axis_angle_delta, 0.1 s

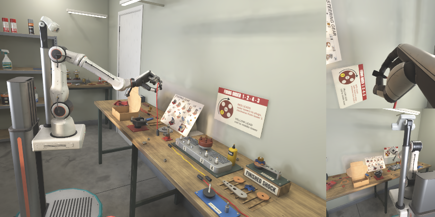R 720 -44 421, 88 -39 -29, 48 62 62, 3, tips 26 49 154, 26 82 157, 9 64 88, -15 61 79, -32 60 71. Base. Camera 338 -1469 681, 26 93 -27, 96 -25 8

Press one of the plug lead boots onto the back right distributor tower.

position: -0.4 1.0 -0.9; rotation: -0.99 -0.08 0.15 4.9; gripper: 0.0; thumb: 0.0 0.7 -0.3; index: 0.1 -0.8 -0.4; middle: 0.0 0.0 0.0; ring: 0.0 0.0 0.0; little: 0.1 0.0 0.0
